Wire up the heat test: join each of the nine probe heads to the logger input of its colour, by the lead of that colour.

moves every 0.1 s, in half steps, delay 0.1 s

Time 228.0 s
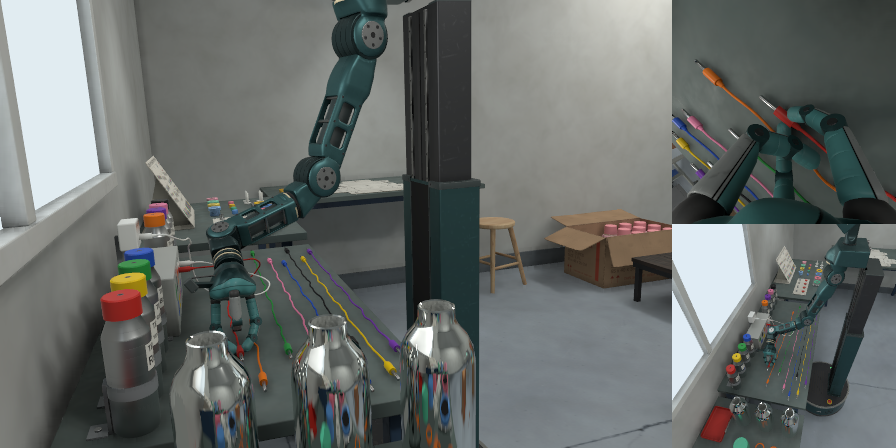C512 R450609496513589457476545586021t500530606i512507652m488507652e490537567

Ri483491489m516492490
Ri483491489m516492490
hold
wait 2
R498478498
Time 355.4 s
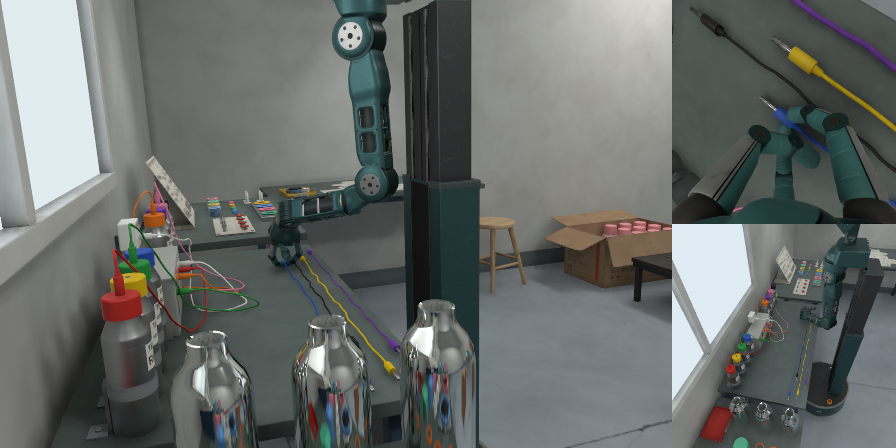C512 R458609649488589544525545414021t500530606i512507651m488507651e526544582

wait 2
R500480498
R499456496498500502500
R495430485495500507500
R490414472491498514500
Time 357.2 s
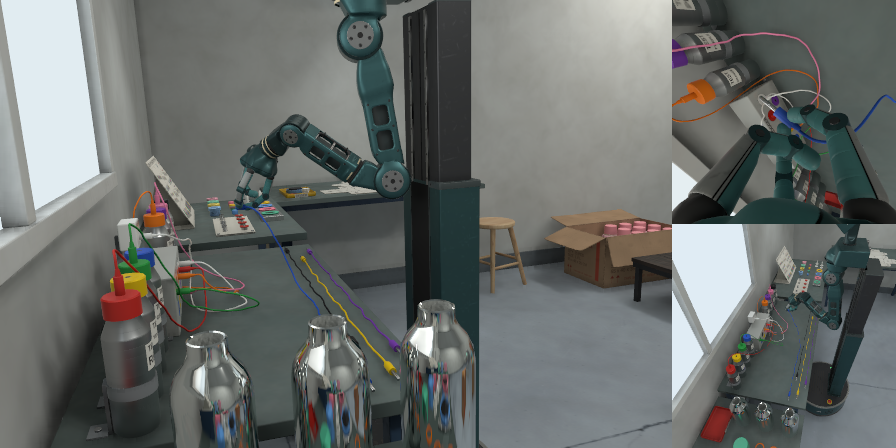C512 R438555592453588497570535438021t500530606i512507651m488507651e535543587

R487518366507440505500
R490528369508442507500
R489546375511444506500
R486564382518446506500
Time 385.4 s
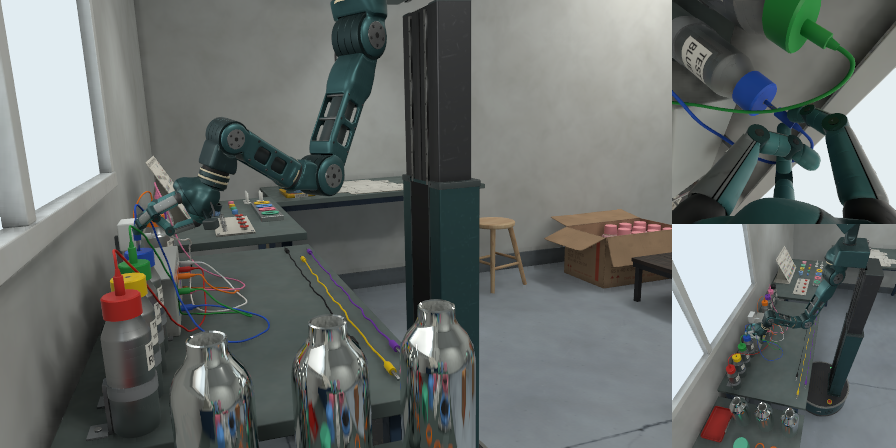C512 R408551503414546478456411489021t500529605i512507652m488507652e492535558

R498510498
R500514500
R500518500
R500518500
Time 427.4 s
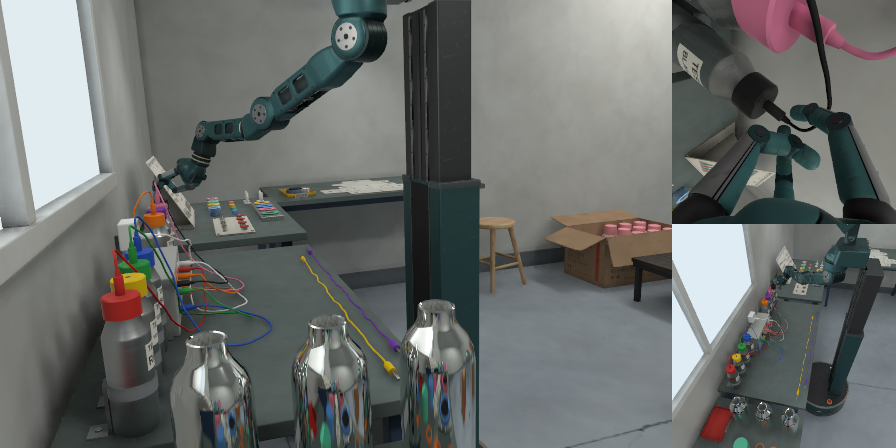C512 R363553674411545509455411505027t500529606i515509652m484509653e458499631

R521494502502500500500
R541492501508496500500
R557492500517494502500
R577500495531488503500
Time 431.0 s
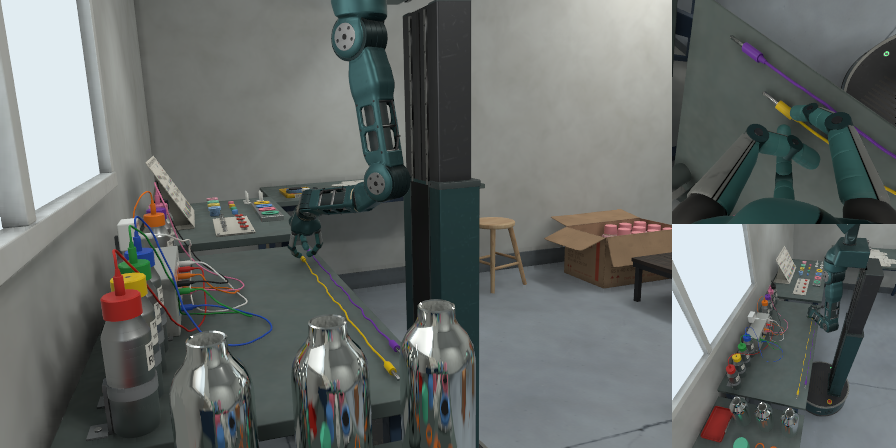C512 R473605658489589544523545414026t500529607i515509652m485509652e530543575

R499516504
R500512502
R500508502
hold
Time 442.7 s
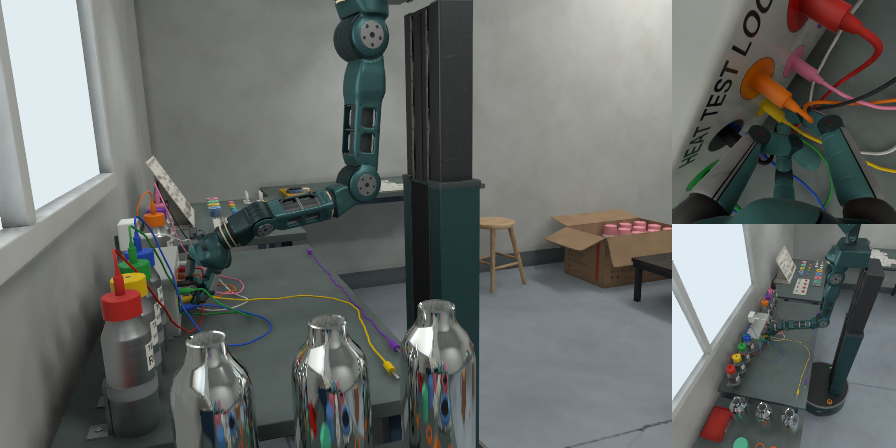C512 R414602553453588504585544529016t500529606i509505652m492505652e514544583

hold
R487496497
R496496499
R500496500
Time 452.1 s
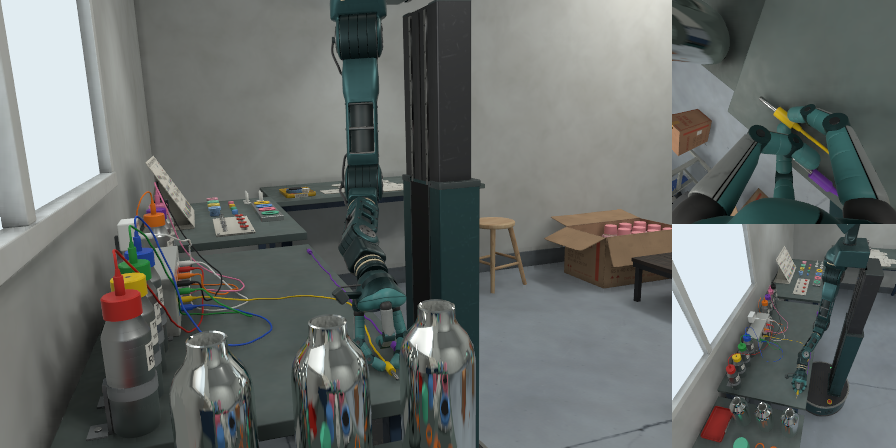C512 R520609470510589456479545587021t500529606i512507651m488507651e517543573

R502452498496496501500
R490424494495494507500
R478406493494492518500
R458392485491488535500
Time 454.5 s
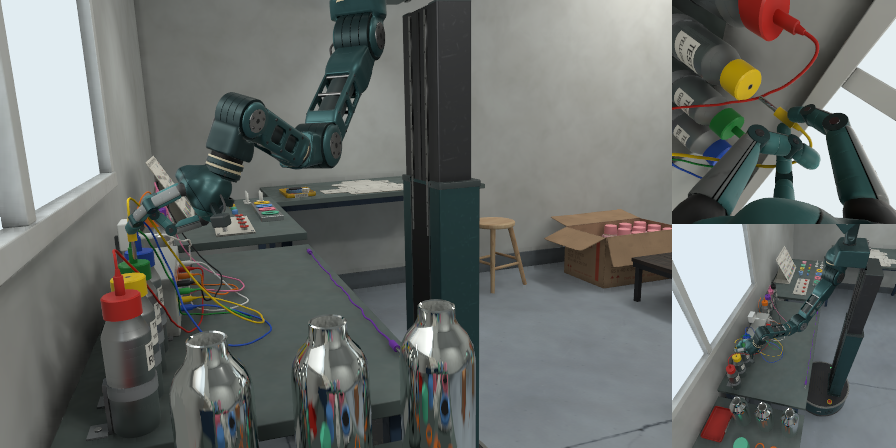C512 R421543459414545478456411490021t500529606i512507651m488507651e491516528

R496504499
hold
hold
hold
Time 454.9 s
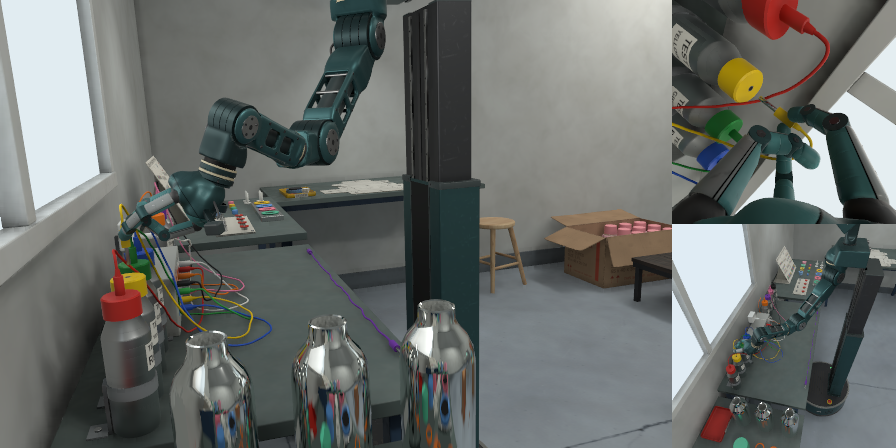C512 R420544459413545478456411489021t500529607i512507651m488507651e490515528

hold
hold
hold
R493496508
R487494515
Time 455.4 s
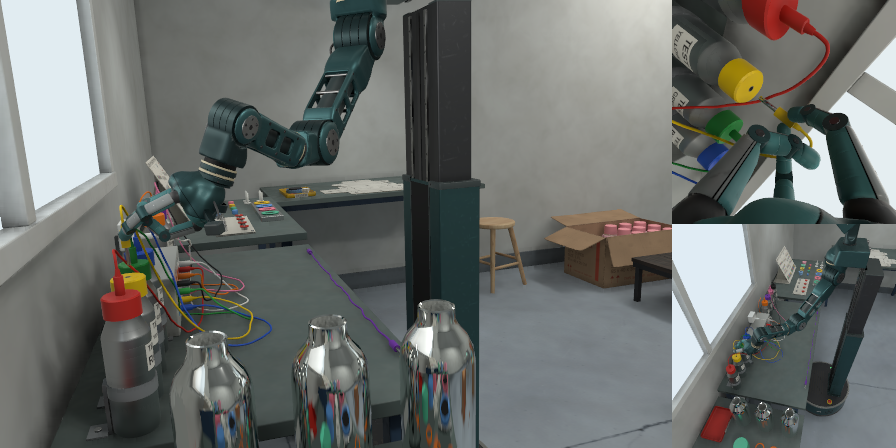C512 R420544459414545478456411489021t500529606i512507651m488507651e490516528

R483496514
R481500506
R485506495
R490514484
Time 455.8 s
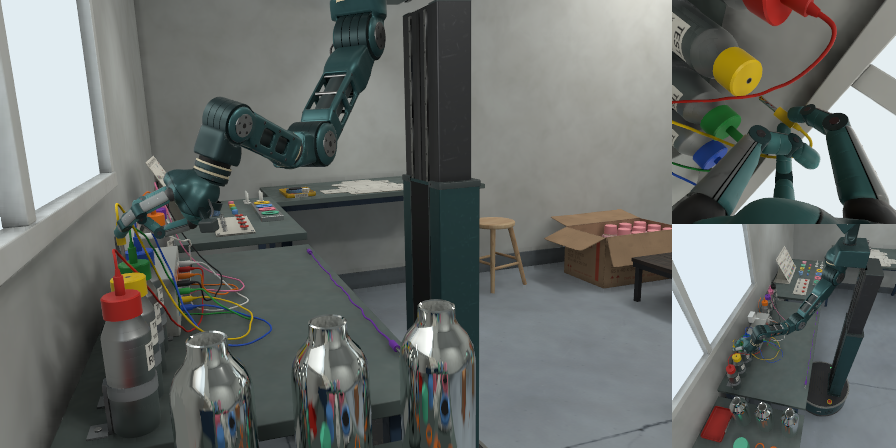C512 R416544461414545478456411489021t500529607i512507651m488507651e488515529

R502516481
R513516485
R521508493
R527502502
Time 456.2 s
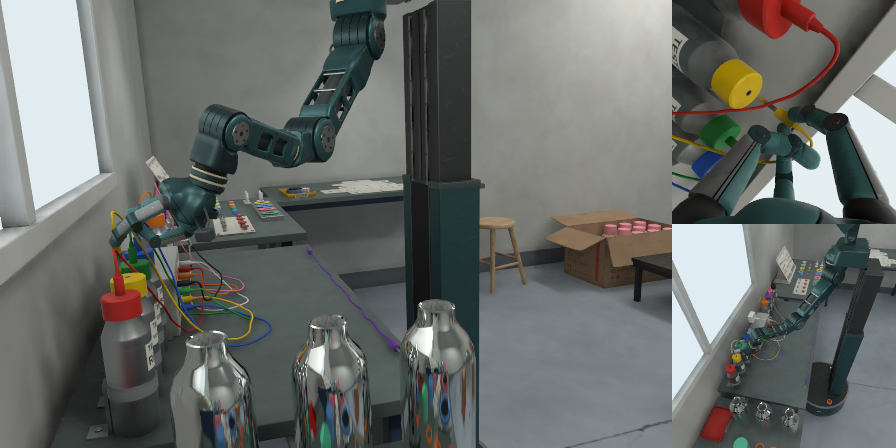C512 R416547458413545478456411489021t500529606i512507651m488507651e489514527

R532500507
R531500510
R524500509
R516498507
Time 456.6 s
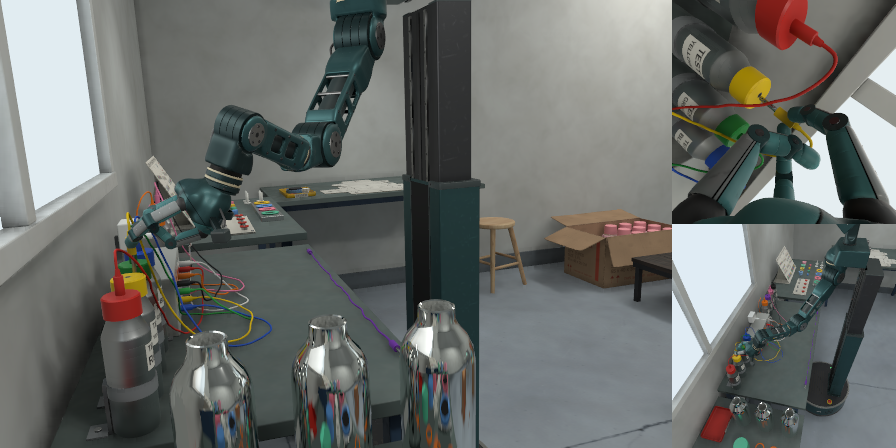C512 R423547459414545478456411489021t500529607i512507651m488507651e492517529

R500494502
R485492499
R477492497
R476492495
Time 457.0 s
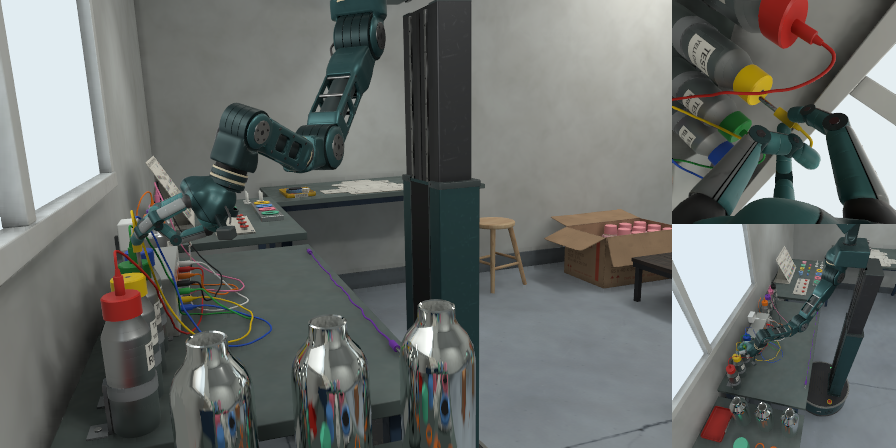C512 R423546459413545478456411489021t500529606i512507651m488507651e492517529

R483492498
R492492500
hold
hold
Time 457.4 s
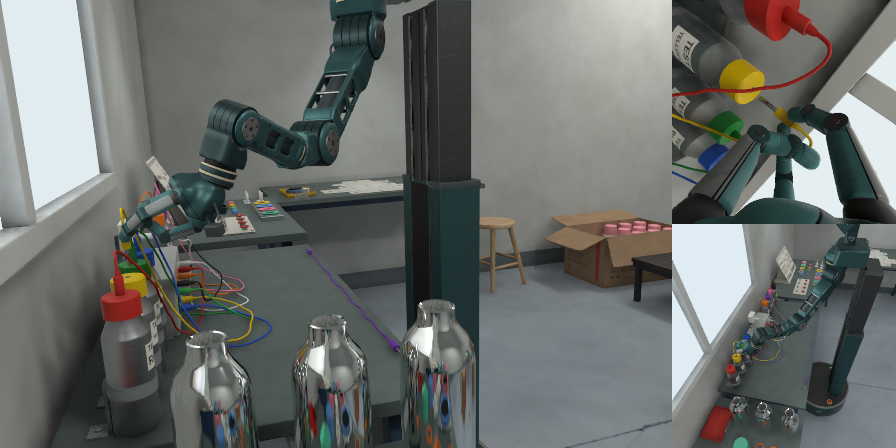C512 R420545459414545478456411489021t500529606i512507651m488507651e490515528

hold
R500498500
hold
hold
hold
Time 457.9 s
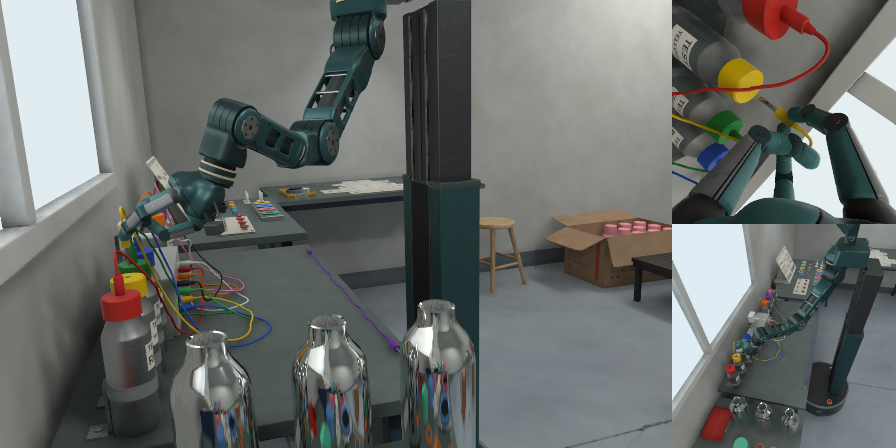C512 R420544459414545478456411489021t500529606i512507651m488507651e490515528

R498510500
R496520499502498500500
R496522499
R498516498
R500514500
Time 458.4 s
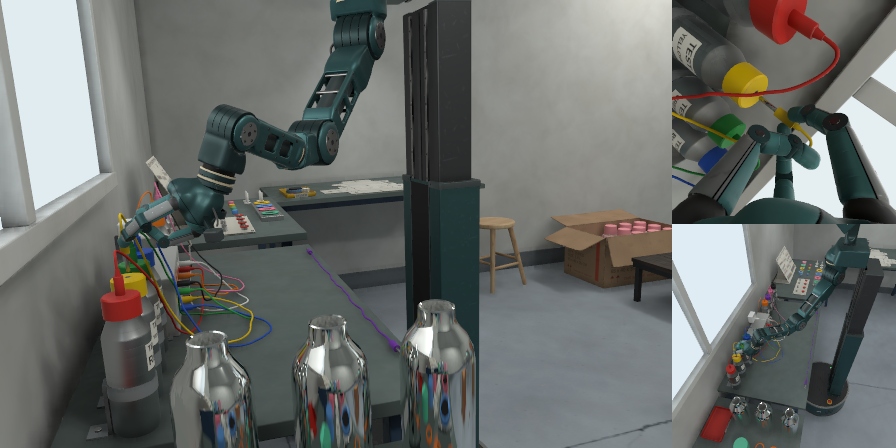C512 R419548459414546478456411488021t500529606i512507651m488507651e490515528

R502512500
R502510502
R502510502
hold
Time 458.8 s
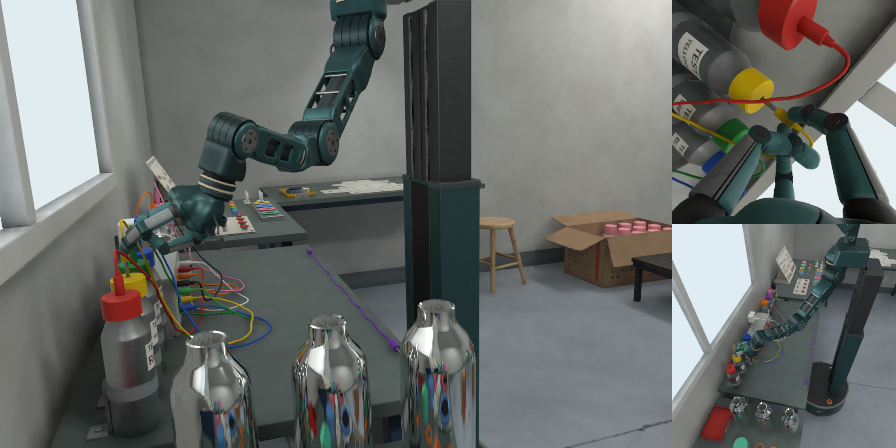C512 R419550459414546478456411488021t500529607i512507651m488507651e490516528

hold
hold
R500504500
R500508500
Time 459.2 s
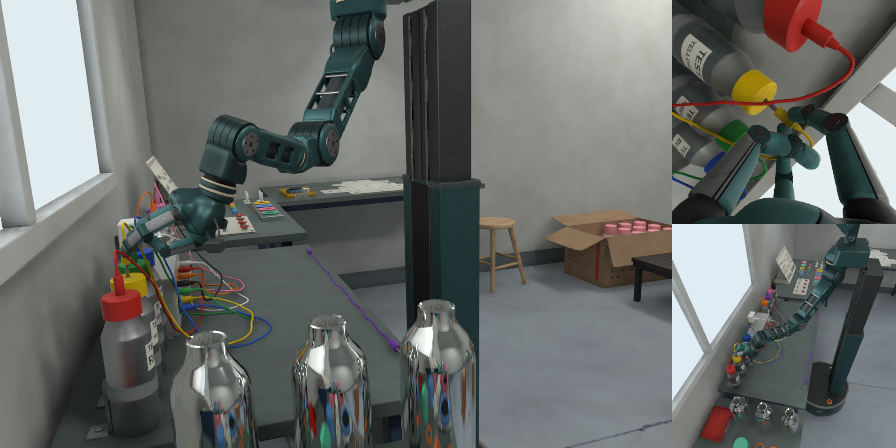C512 R419551459414546478456411488021t500529606i512507651m488507651e490516528

R500512500
R500514500
R500516500
R498518500
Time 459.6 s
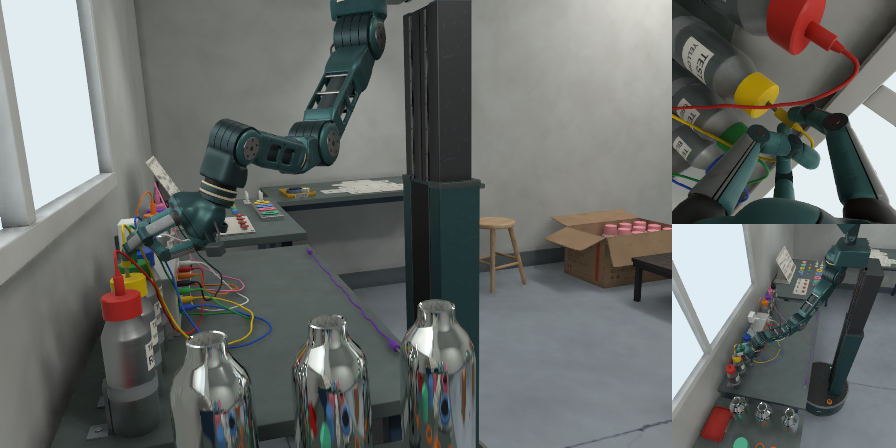C512 R419553459414545478457411488021t500529607i512507651m488507651e490516528

hold
hold
hold
hold
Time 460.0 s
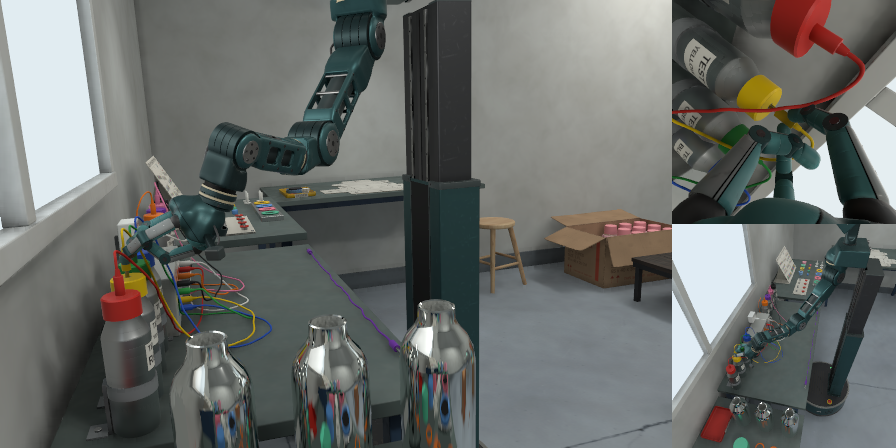C512 R419554459414545478457411488021t500529606i512507651m488507651e490516528

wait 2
Ri506503500m495503500
Ri509505499m492505499
Ri511506499m490506499
Ri506503500m494503500
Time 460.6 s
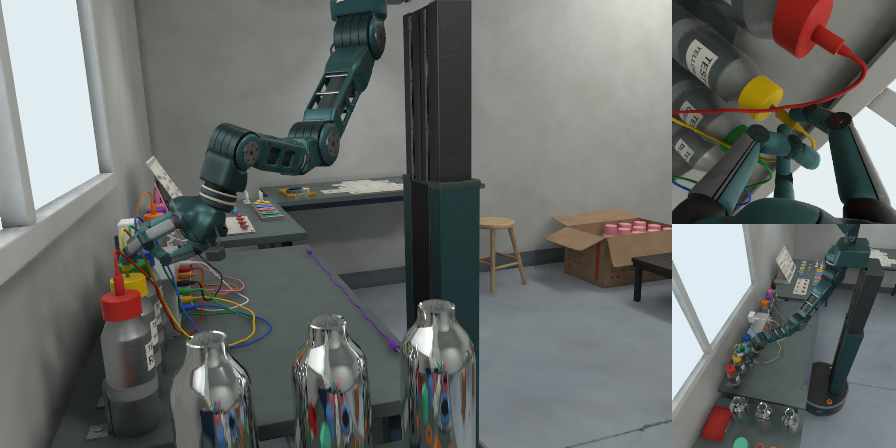C512 R419555459414545478456411488029t500529607i517510650m484509650e490516528

Rt500500499i499499501m501500501
Ri495497502m504497502
hold
Ri496498501m503498501
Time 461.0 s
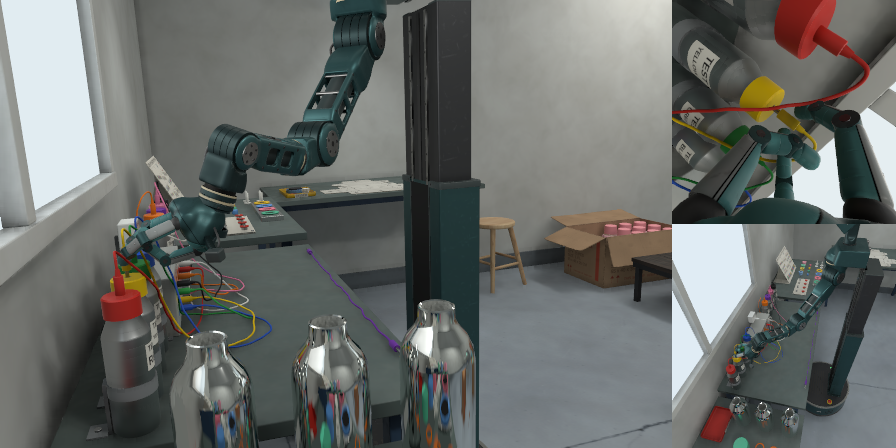C512 R419555459414546478456411488031t500529606i518511652m482510652e490516528

hold
Rt500500501
hold
hold
R500488500
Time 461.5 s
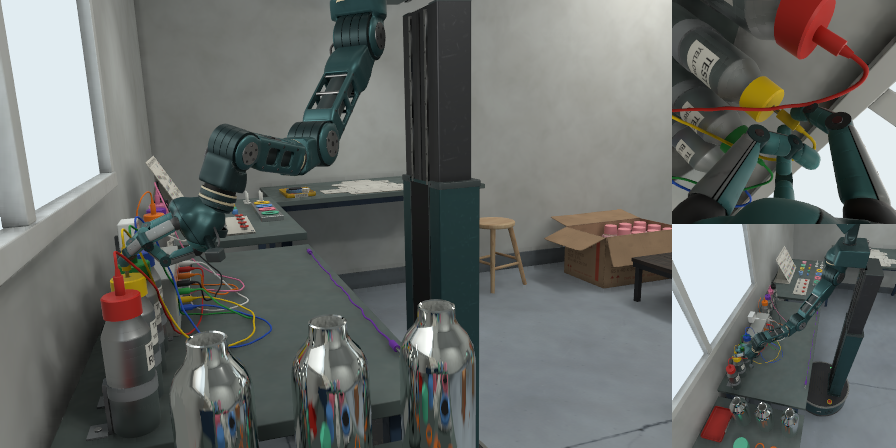C512 R419555459414546478456411488027t500529606i515509652m484509652e490516528

R498476500
R496474501
R496482501
R498492500
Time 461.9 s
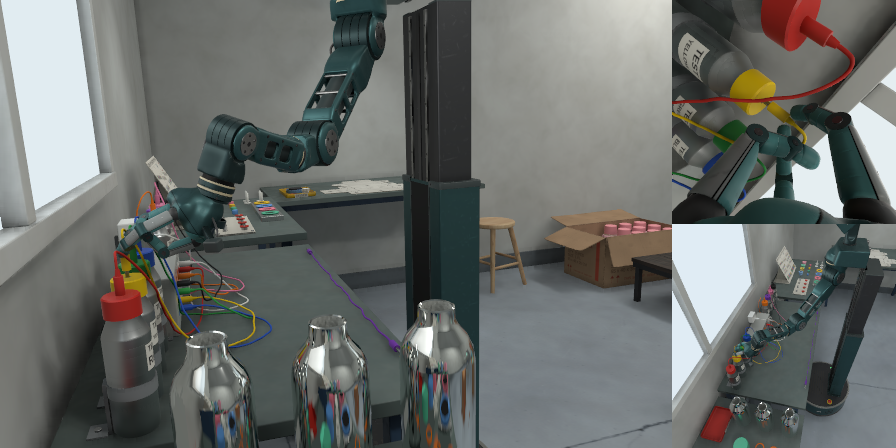C512 R418550459414546478456411488027t500530606i515509652m484509652e490515528

hold
hold
hold
Ri488493497m512493497
hold
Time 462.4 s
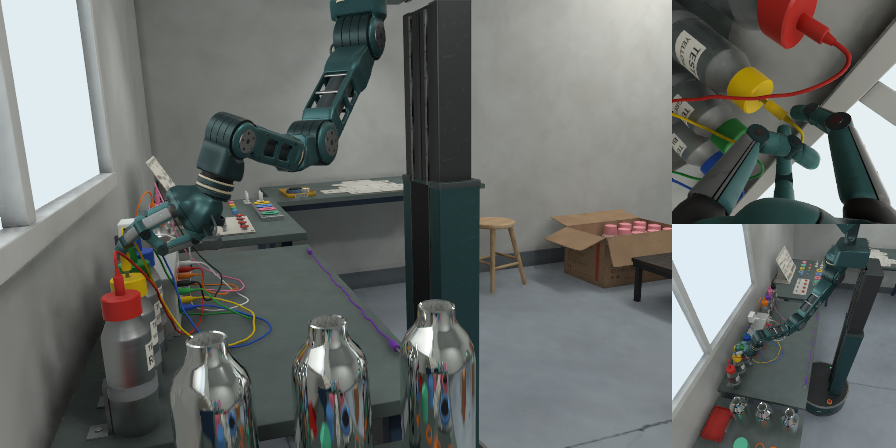C512 R418550459414546478456411488026t500529607i515509652m485509652e490515528

hold
R500500500i490494496m510494496
Ri485491493m515492493
Ri483490491m517490491
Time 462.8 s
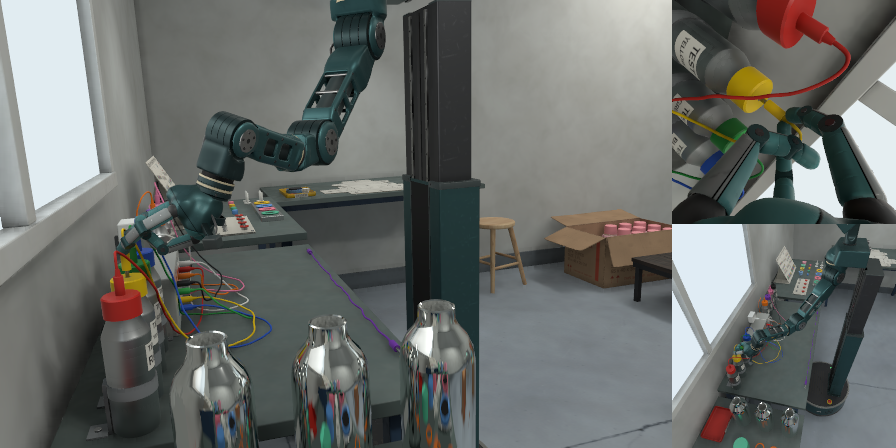C512 R418550459414545478456411488017t500529607i509505653m491505653e490515528

Ri481489488m519489489
Ri479488486m521488486
hold
hold
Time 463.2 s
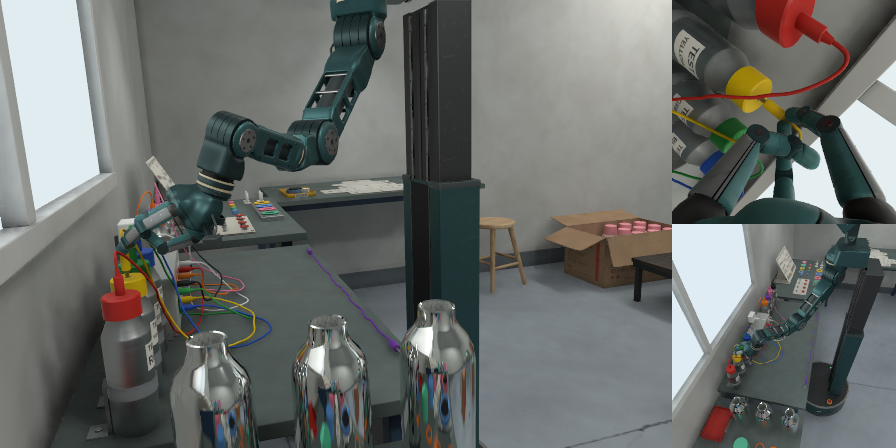C512 R418549459414545478456411488016t500529607i509505653m491505653e490515528

hold
R498506500
R498510498
R498516498
R498522500
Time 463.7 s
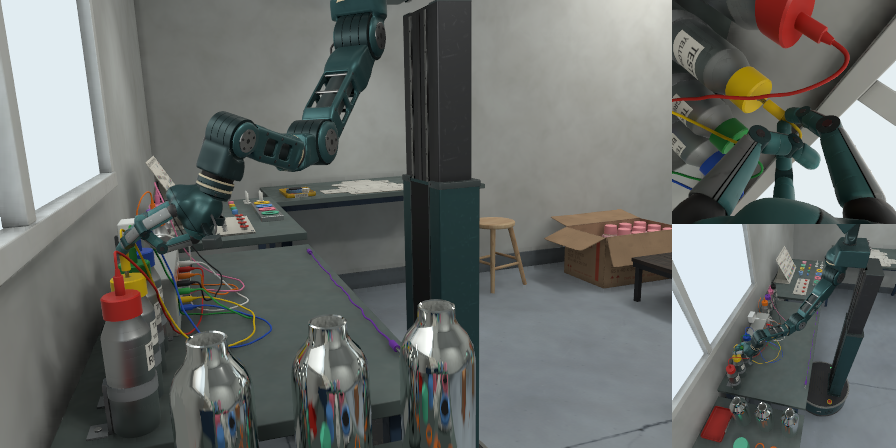C512 R418550458413545478457411489016t500529606i509505653m491505653e490515528

R498528500
R498534500
R498538500
R498544502
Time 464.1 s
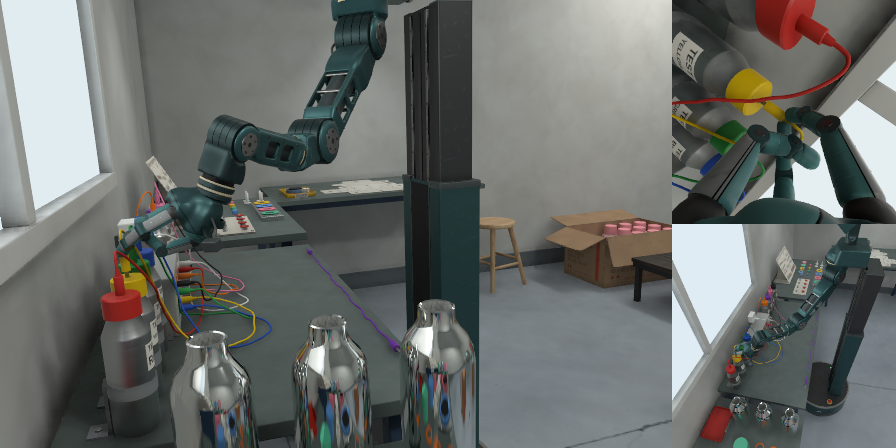C512 R418550458413543477458410490017t500529606i509505653m491505653e490515528

Ri493496495m507496495
Rt500500499i490494492m511494492
Ri487493491m513492491
R498520500i483490488m519489487
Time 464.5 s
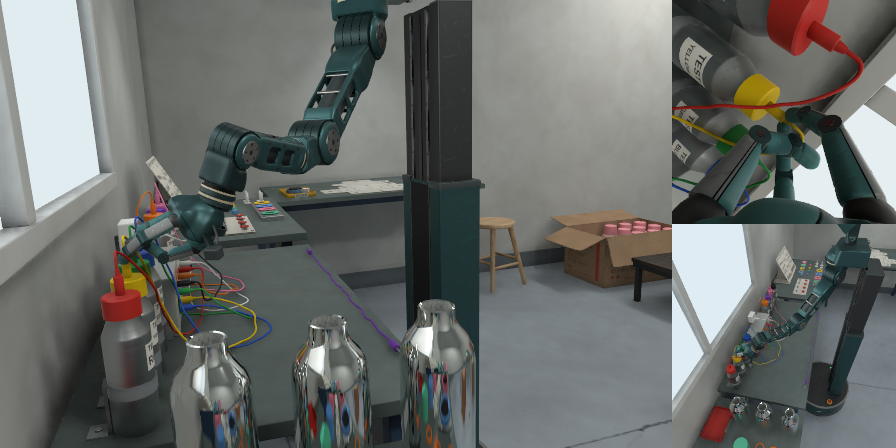C512 R418553458413544477458410489018t500529606i509505652m490506653e490516528

Ri480489486m520488486
R498518500
R498512500
R500504500
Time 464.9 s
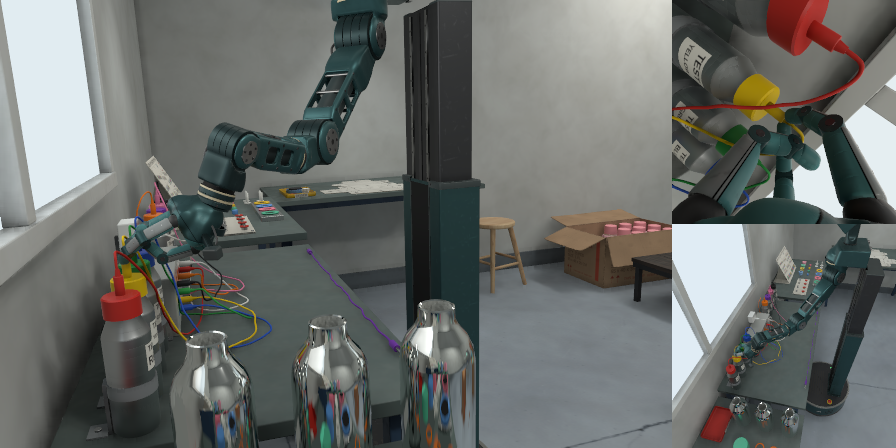C512 R418553458413544477457410489017t500529606i509505651m491505652e490515528

R498498500
R498496500
hold
hold
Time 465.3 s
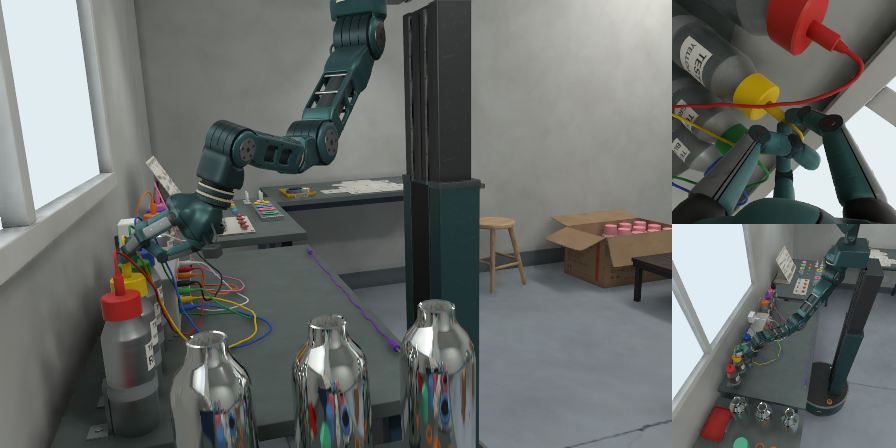C512 R418553458414546478456411488016t500529606i509505651m491505652e490515528

hold
hold
R500496500
hold
R498496500
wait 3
Rt500500501i508504500m492504500
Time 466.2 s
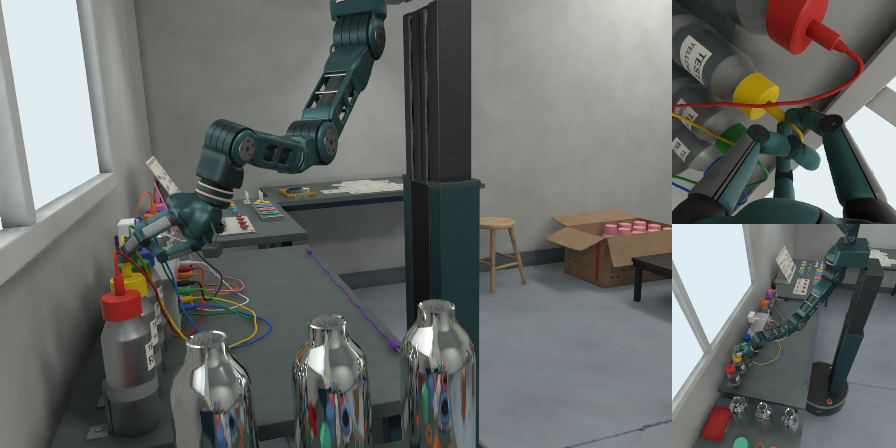C512 R418553458414546478456411488016t500529606i509505651m491505652e490515528

Rt500500499i510506499m490506499
Ri510506499m490506499
R503502503t500500499i508505500m492505500
Ri501501502m499501502
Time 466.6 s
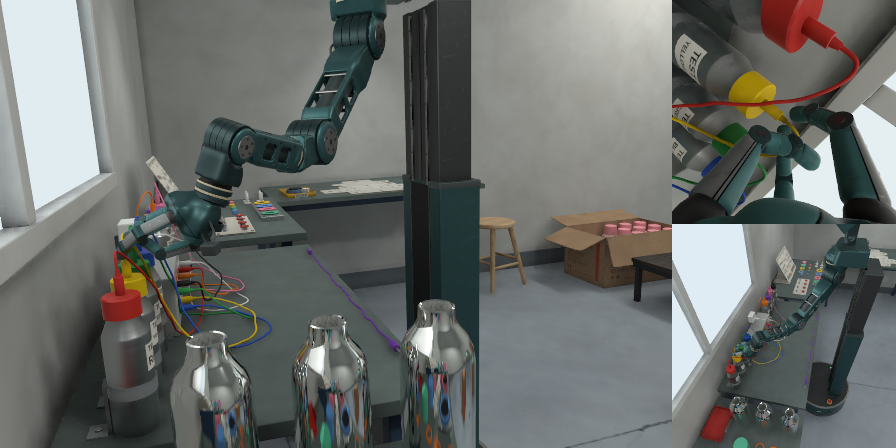C512 R418552458414545478456411488029t500529605i517510650m483510650e490515528

Rt500500501i498499502m502499502
Rt500500502i496498502
Rm503498501
Rm502499500
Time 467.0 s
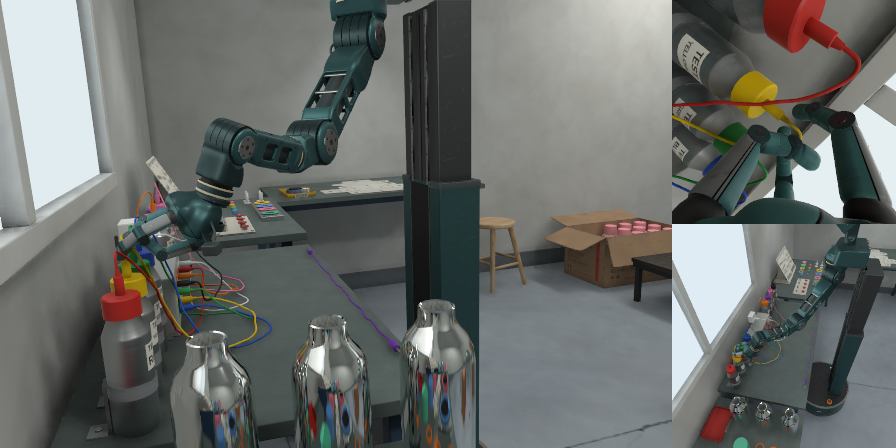C512 R418552458414545478456411488029t500529606i517510652m483510652e490515528

hold
hold
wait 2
R500502500
R502502500
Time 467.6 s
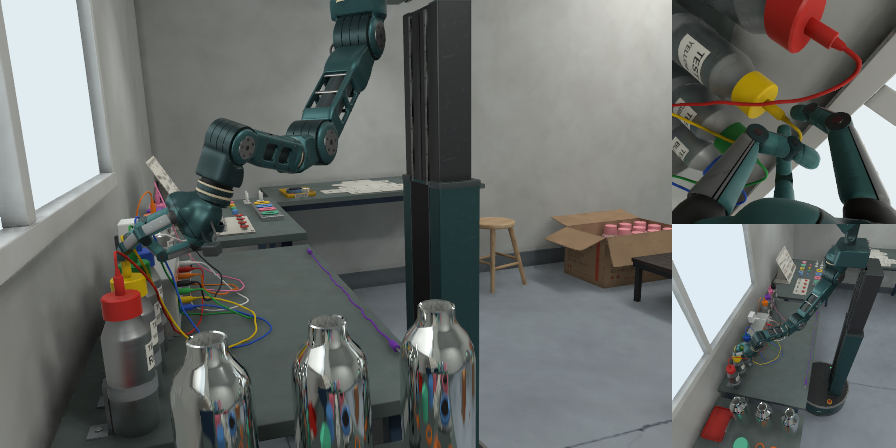C512 R418552459414546478456411488027t500530607i515509653m485509652e490515528

hold
hold
hold
R522494505498502500500
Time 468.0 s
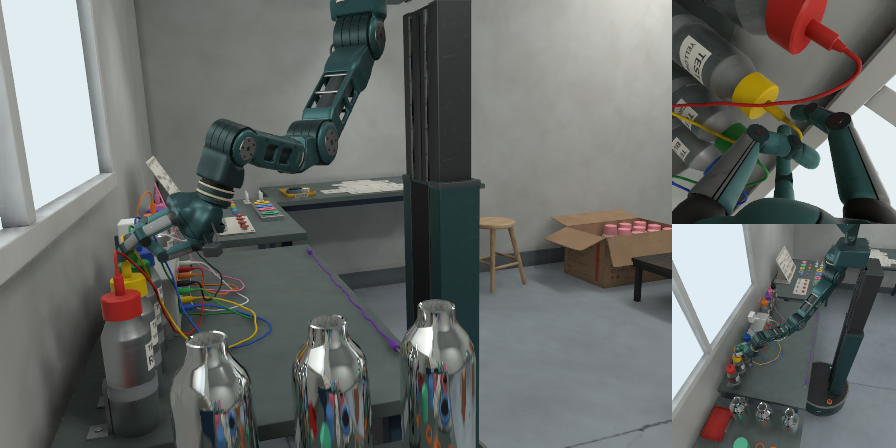C512 R418553458414546478456411488027t500530607i515509653m485509652e490515528

R545488511494502499500
R576488518481506496500
R596496526465510491500
R612512537449514482500
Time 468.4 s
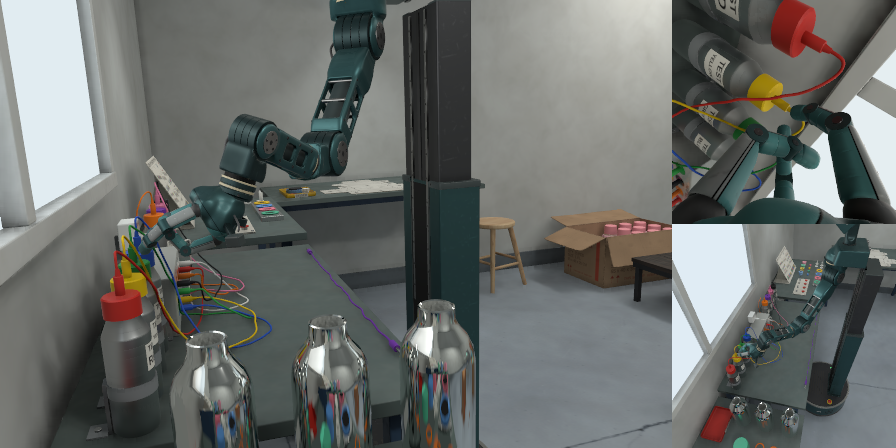C512 R433551461414545475453412502027t500529607i515509653m485509652e498525536

R616524544437518473500
R619530550435520463500
R622530551437520454500
R620532553443518445500
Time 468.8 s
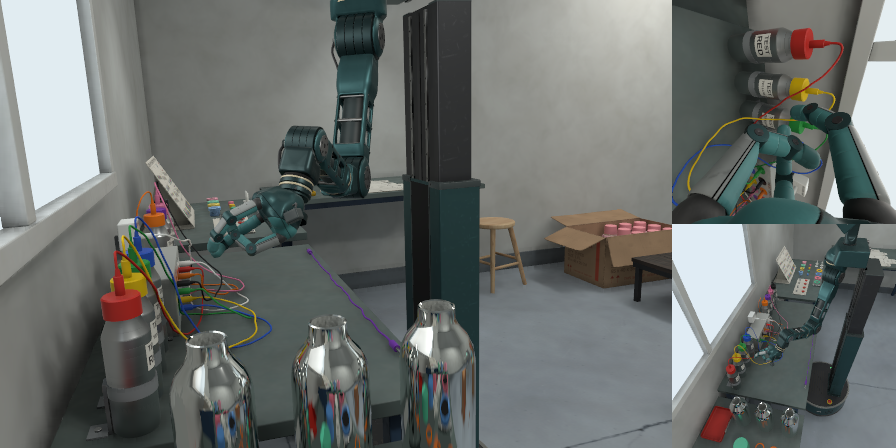C512 R459557471422551464437437547027t500530607i515509653m485509652e511540559

R614532555448516440500
R610530554455518436500
R608532554462518430500
R606536555470516427500
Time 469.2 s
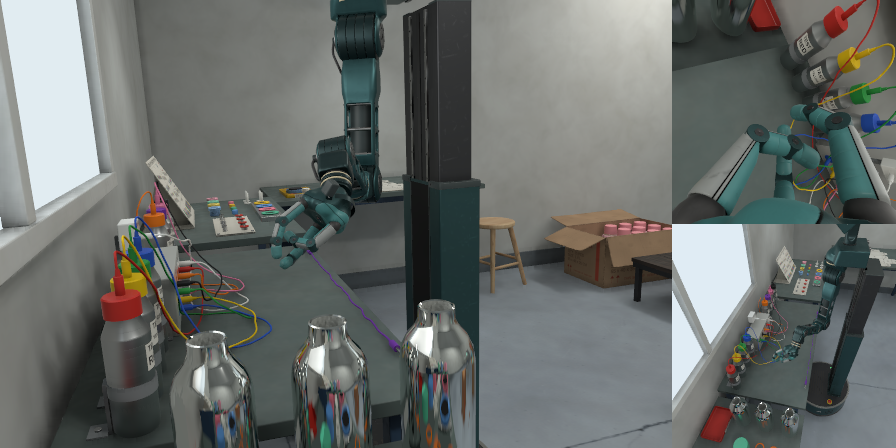C512 R484564482445568452428490569027t500529607i515509653m485509652e518544582

R604542555477516425500
R600554554487520423500
R594566553495522423500
R587580551504522425500
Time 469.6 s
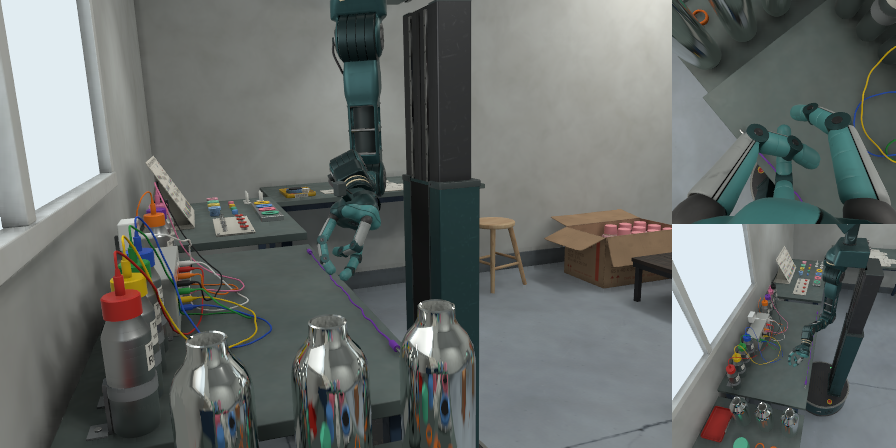C512 R507575493481584449447535577027t500530607i515509653m485509652e522543600

R578588546512522432500
R558588532513518448500
R539580518509512465500
R520562508506508480500
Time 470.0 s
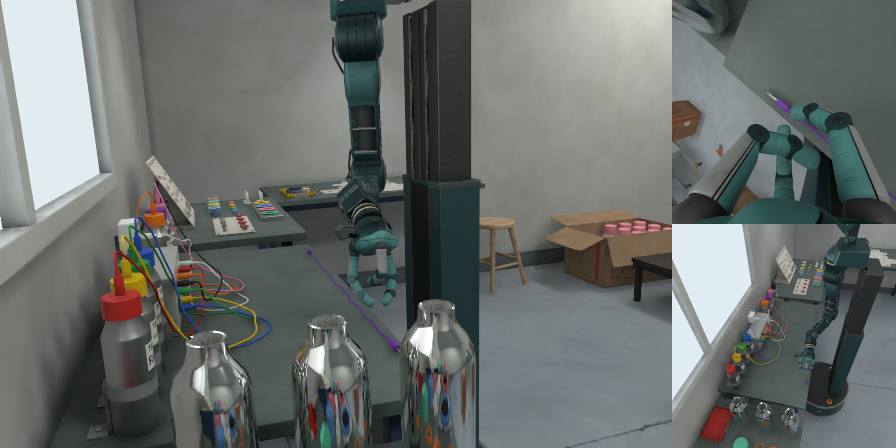C512 R521594500509589455475546585027t500529607i515509653m485509652e522542605

R508542500
R502522498
R500508498500500500500
hold
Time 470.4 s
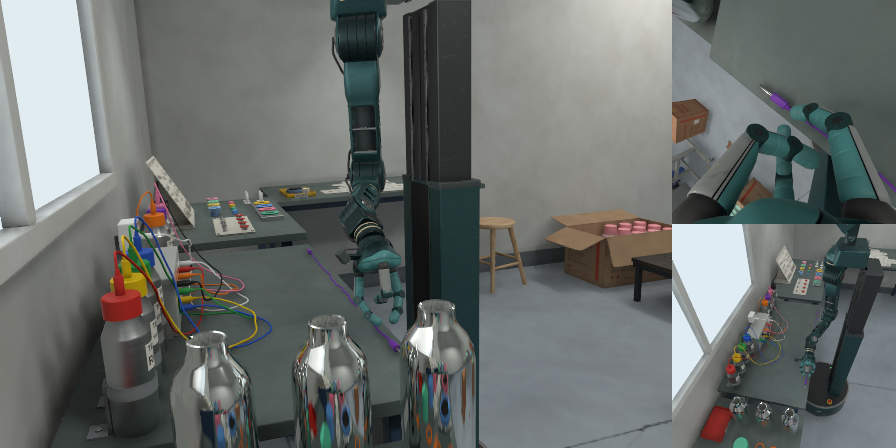C512 R522600500511589456478545586027t500529607i515509653m485509652e522542604

R500500500
hold
hold
R507512486500498500500
R514522472500496500500
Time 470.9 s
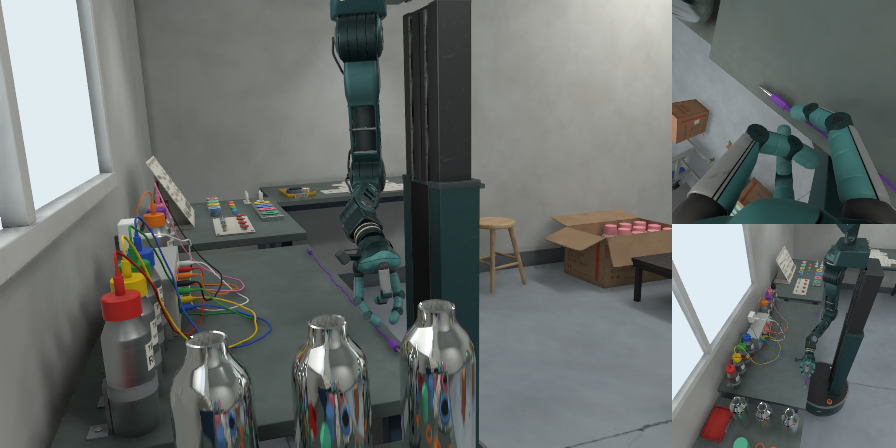C512 R523600499512589456478546586027t500530607i515509653m485509652e521542603

R514526470
R507526478
R505522485
R502518491
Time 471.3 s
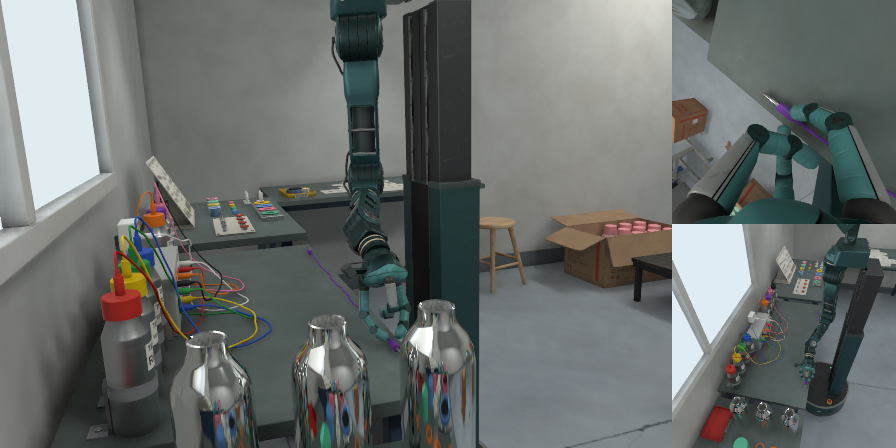C512 R525606494512589456477545586027t500529607i515509653m485509652e520544597

R501514496
R502512498
R500508500
R500504500
